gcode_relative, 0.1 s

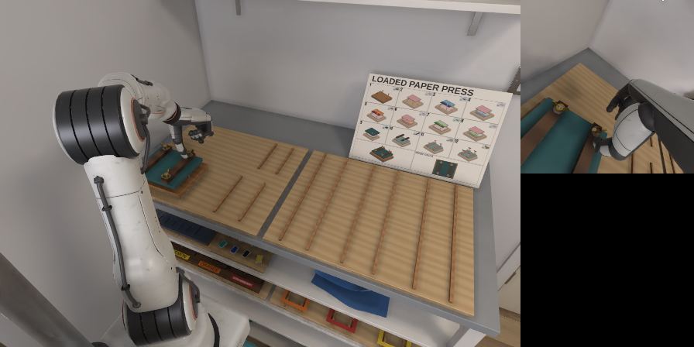R 581 310 103, 3 0 -100, 100 -1 3, 45, tips 22 20 175, 21 112 176, 9 62 105, -14 57 94, -30 55 84. Base. Camera -103 -316 742, 66 36 -66, 44 -90 -5

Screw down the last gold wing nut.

G91 G1 X0.7 Y2.0 Z0.2 A0.0 B0.0 C0.0 S45.3
